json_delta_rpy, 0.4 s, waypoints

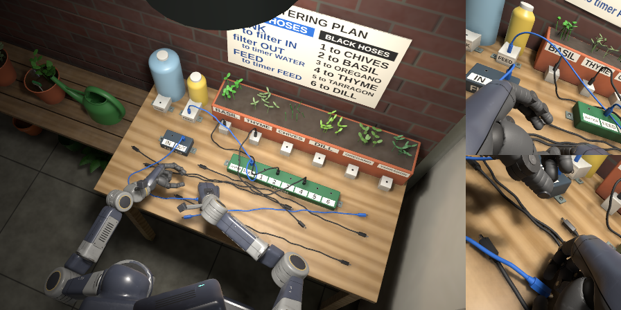R 477 213 852, -8 18 -98, 91 42 0, 11, tips 17 29 106, 18 65 107, 6 43 74, -10 40 66, -21 39 59. L 493 287 967, 32 -80 -52, -92 -38 2, 28, tips 15 -25 124, 24 -68 125, 6 -69 125, -10 -40 66, -21 -39 60. Base. Camera 41 -110 2372, 39 17 -91, 36 -93 -2

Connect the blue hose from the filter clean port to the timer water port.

{"right": {"position": {"x": 0.1, "y": -0.6, "z": -7.9}, "rotation": {"roll": 0.1, "pitch": 0.0, "yaw": 0.0}, "thumb": {"thumb_x": 0.0, "thumb_y": -0.2, "thumb_z": 0.1}, "index": {"index_x": -0.3, "index_y": -0.3, "index_z": -0.2}, "middle": {"middle_x": -0.2, "middle_y": 0.1, "middle_z": -0.1}, "ring": {"ring_x": -0.1, "ring_y": 0.0, "ring_z": -0.1}, "little": {"little_x": 0.3, "little_y": 0.0, "little_z": 0.0}}, "left": {"position": {"x": -0.3, "y": -0.1, "z": 0.0}, "thumb": {"thumb_x": 0.0, "thumb_y": -0.5, "thumb_z": 0.1}, "index": {"index_x": 0.0, "index_y": 0.5, "index_z": -0.5}, "middle": {"middle_x": 0.0, "middle_y": -0.1, "middle_z": 0.0}, "ring": {"ring_x": -0.4, "ring_y": 0.0, "ring_z": -0.1}, "little": {"little_x": 0.2, "little_y": 0.4, "little_z": 0.0}}, "base": {"forward": 0.0, "left": 0.1, "turn_left": 0.0}}
